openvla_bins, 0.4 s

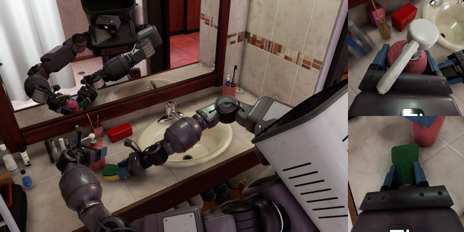R -219 224 1204, -88 40 24, -3 -57 82, 36. L -329 141 1225, 34 -15 93, 93 20 -31, 71. Camera 1699, -1 -82 -57

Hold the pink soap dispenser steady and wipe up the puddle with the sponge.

141 143 105 128 128 128 88 128 128 128 128 128 128 176
